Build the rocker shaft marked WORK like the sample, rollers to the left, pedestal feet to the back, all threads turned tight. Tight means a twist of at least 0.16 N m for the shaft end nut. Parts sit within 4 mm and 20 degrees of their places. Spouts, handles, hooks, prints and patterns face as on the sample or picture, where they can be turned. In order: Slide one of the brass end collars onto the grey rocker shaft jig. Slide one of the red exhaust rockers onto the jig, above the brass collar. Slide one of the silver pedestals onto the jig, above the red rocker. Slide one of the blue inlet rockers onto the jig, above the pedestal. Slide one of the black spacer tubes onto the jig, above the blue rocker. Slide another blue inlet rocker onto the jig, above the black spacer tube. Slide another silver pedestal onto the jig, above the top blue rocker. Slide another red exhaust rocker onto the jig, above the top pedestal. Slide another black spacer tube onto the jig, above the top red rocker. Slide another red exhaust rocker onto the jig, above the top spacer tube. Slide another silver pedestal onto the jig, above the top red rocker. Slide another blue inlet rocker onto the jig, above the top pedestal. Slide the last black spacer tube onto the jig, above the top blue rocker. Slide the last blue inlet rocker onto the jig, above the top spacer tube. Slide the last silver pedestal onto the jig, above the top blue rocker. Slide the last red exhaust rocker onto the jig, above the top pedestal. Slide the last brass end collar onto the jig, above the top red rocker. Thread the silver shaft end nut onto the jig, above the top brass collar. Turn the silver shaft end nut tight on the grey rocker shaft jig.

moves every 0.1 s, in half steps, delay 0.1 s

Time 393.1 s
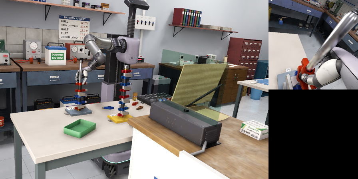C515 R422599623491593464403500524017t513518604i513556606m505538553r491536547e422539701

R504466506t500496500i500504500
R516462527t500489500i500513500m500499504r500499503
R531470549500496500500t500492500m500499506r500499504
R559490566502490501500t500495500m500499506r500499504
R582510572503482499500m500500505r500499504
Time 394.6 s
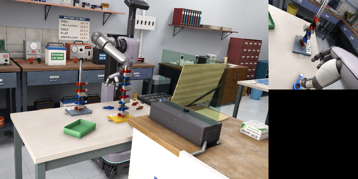C515 R474611649502595470401499489032t512509604i513570606m505537562r492534556e436533694

R604538523504480499500
R591532520503486499500
R575526516503492499500
R561520513
R539512510501498498500
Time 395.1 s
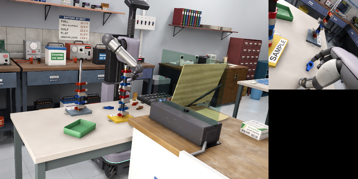C515 R494619653506596473403499477032t512509604i513570606m505537562r492534556e456534688

hold
hold
hold
B501500500
B508500500
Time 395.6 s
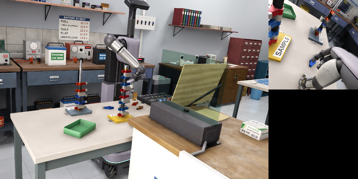C515 R498620654506596473403500477032t512509604i513570606m505537562r492534556e460535688

B522500500
B538500500
B550500500
B556500500
B556500500
